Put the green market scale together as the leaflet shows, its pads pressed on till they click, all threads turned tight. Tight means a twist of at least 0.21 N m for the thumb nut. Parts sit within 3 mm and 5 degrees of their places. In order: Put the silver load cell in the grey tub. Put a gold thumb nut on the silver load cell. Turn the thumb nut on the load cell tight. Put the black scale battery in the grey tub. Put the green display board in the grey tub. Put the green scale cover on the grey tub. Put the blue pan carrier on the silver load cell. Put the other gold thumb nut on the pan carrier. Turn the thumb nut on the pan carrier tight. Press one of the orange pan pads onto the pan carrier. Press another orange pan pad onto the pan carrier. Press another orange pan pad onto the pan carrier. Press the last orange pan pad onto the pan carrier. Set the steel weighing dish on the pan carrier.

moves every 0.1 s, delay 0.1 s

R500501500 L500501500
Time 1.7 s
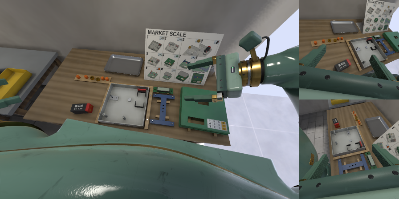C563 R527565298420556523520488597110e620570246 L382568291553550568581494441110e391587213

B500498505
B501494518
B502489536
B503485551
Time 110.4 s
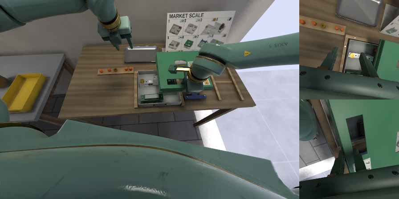C563 R534598314499596526494474596022e601521284 L468576354509594533599489504054e395525308

R457513495501498501500
R460517495
R469523496
R480526498
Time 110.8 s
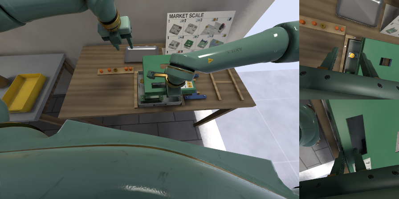C563 R515603312498596526492474596022e584526293 L468576354509594533599489504054e395525308

R490522499
R497514499501499500500
R500506499
hold
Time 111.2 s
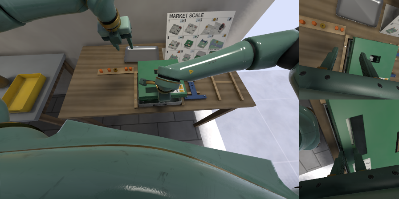C563 R510612312498596526492474596022e578532296 L468576354509594533599489504054e395525308

R501500500502500500500
hold
hold
R498501497
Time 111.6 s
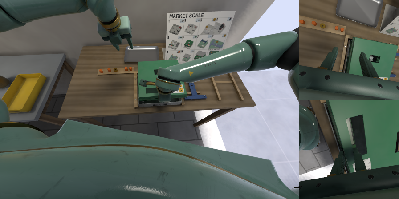C563 R510613312497596527492473596022e578532296 L468576354509594533599489504054e395525308

R495503495500501500500
R495508495
R497513496499500501500
R499514498499500501500
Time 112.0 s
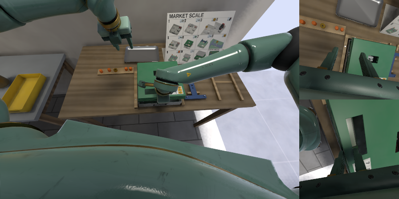C563 R509614310498597526492474596022e577534296 L468576354509594533599489504054e395525308

R500512499499501500500
R499509499
R499507499
R499504498
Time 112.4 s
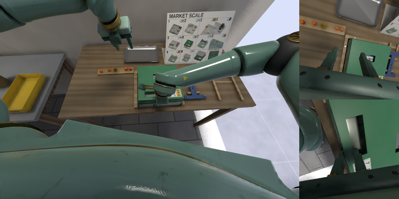C563 R508620310497597523493477597022e576538296 L468576354509594533599489504054e395525308

R499502497
R499503497501500499500
R499504498
hold
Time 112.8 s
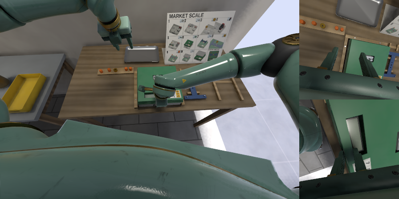C563 R507621309497597524493476597022e575539296 L468576354509594533599489504054e395525308

R500501500500499499500
hold
hold
hold
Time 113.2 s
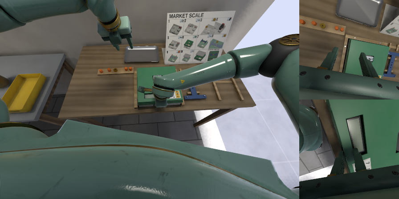C563 R507622309498597523492476597022e575539296 L468576354509594533599489504054e395525308

R500501500
R500502500502500499500
R500503500
R500503500
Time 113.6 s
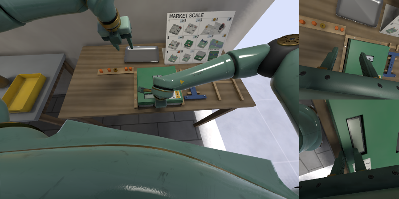C563 R507623309499597524492476597022e574540296 L468576354509594533599489504054e395525308

R500500499
R500499500
hold
hold
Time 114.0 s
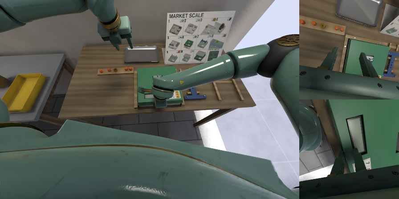C563 R507623309499597524492476597022e574540296 L468576354509594533599489504054e395525308

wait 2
R500501500500500500510
R500501500500501500509
hold
R500497499501500500500 L500497499
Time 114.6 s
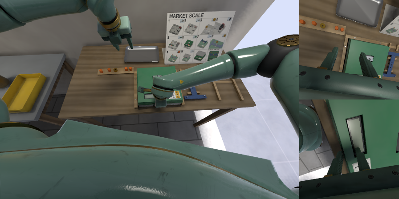C563 R507623309499597524493476597031e574540296 L468576354509594533599489504054e395525308

R500492498 L500492497
R503487497500502501500 L498485492
R508483497499505501500 L496478485
R515484501498510502500 L494471475
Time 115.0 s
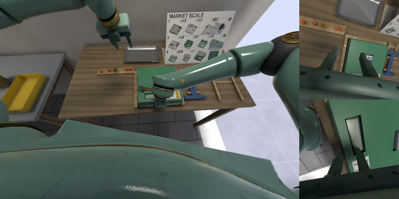C563 R507621309499597524493476597031e575538296 L468574353509594533599489504054e395523307

R520488505498515504521 L492467468
R525492507498518505500 L491469467
R526495508498518505500 L492474471
R527497510498519505500 L495481479
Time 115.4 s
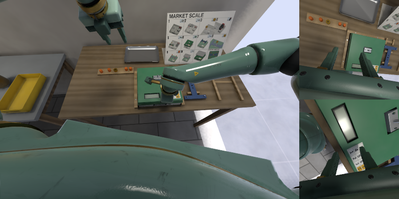C563 R514614310498598522511478597052e585535293 L465561342509594534599489504054e390517303

R527498511498519505500 L497489486
R528499511499518505500 L498495492
R528500511500518505500
R527500511500518505500
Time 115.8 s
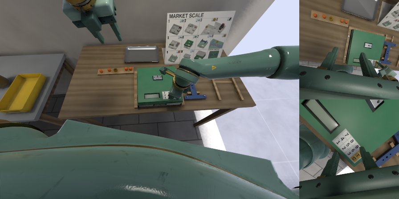C563 R526613314497598520538483591052e596537287 L463554334509594533599489504054e387514300

R527500512500519505500
R527501512501519505500
R527502512501518505500
R527502512502518506500
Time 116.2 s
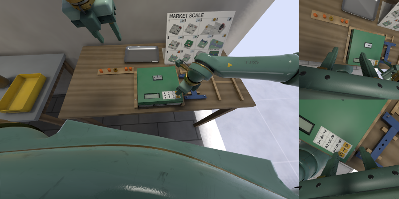C563 R537612319495598521563487577052e606539281 L462553334509594533599489504054e387514300

R528503513502519505500
R527504513502518505500
R527505514503518505500
R526508515503518505500
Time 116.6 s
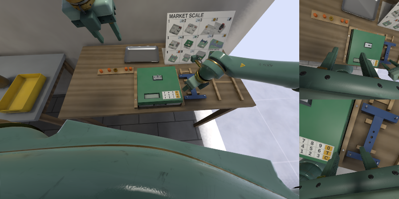C563 R550613326493597525584492554052e613542273 L462553334509594533599489504054e387514300

R525510515503518504500
R523513516504518504500
R520516516504518504500
R514517514504516503500
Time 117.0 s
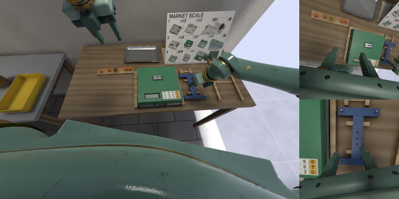C563 R561617333494595531595497530052e616546269 L462553334509594533599489504054e387514300

R508517511504514502500
R503514507503510501500
R501510504502506501500
hold
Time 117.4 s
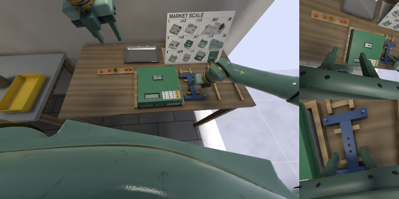C563 R565624338497593536600500509052e615552268 L462553334509594533599489504054e387514300

R500502500
hold
hold
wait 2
R500503501
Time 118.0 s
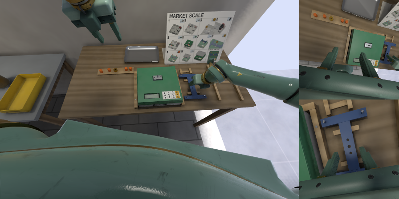C563 R565625338497593537600500507052e615553268 L462553334509594533599489504054e387514300

R500507502
R500513504
R500517506
R499517506
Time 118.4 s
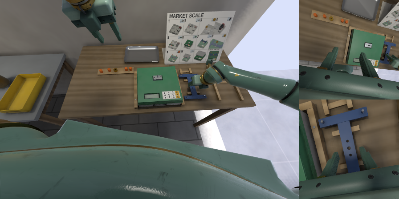C563 R565628339497593537600500507052e614554269 L462553334509594533599489504054e387514300

R500514505
R500511503
R500507502
R500504501
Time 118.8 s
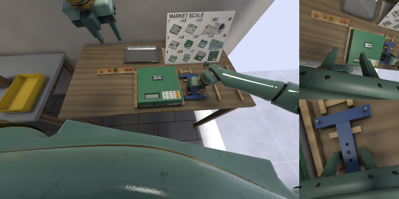C563 R565634342497593537600500507052e611557270 L462553334509594533599489504054e387514300

hold
hold
R500500500501500500460
R500500500501500500460
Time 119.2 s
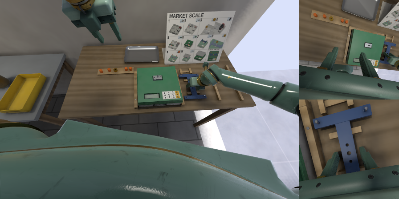C563 R565635342497593537600500507050e611558270 L462553334509594533599489504054e387514300

R500500500500500500465
hold
hold
hold
R500496499
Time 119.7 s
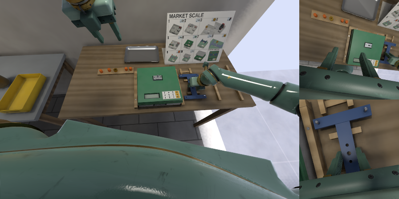C563 R565635342497593538600500507034e611558270 L462553334509594533599489504054e387514300

R500490499
R499479500500497500500
R499469500500494500500e508479500
R499458499500490500500
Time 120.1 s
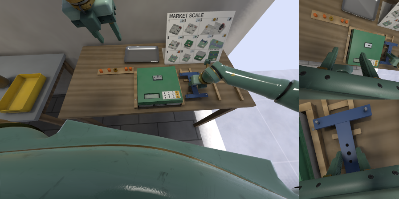C563 R565629342496593537599500510034e612556270 L462553334509594533599489504054e387514300

R499451498500487500500
R497447498500485500500
R496446498500484500500
R495445496500483500500
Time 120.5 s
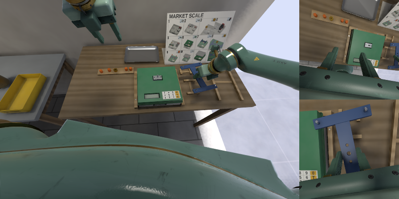C563 R564611341490593537596500526034e617544268 L462554334509594533599489504054e387515300

R494444495500483500500
R492445492499484500500
R488447490499484500500
R483449486500483501500
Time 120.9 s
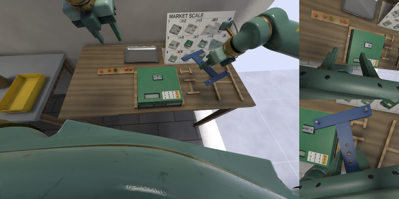C563 R562588339482593533587500549034e619533266 L462554334509594533599489504054e387515300

R478454481500483501500
R470466474500483500500
R462479469500483500500
R455490471500483500500
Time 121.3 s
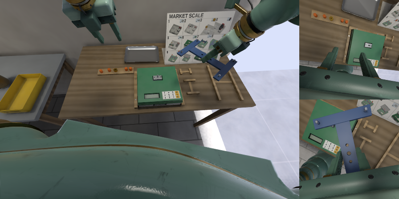C563 R551569330474593527571499571034e619525266 L462554334509594533599489504054e387515300

R451497478499483500500e484494520
R450500495499484500500e474494529
R451501513500484501500
R457505528500484501500
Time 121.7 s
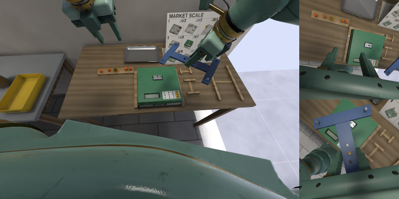C563 R531567324469593519552500585034e612522274 L462553334509594533599489504054e387515300

R465514535500484501500
R474527533501484500500
R481540525501484500500
R488549516501484501500
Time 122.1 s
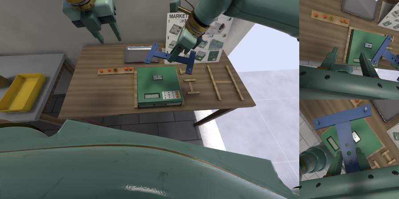C563 R517575336465593510530501595034e597525287 L462554334509594533599489504054e388514300

R493553510501484501500
R497554505501484500500
R499553502501485500500
R500546500501487500500
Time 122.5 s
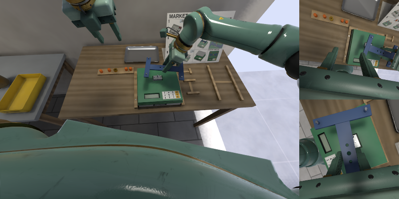C563 R514597340463593502506500600034e589536291 L462554334509594533599489504054e387514300

R500537499500490500500
R501525499500493500500
R501516499500496500500
hold
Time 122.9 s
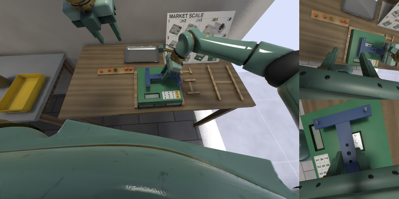C563 R514611341462593497493500600034e585545292 L462554334509594533599489504054e388514300

R500502499
hold
R500500500
hold
R498500502
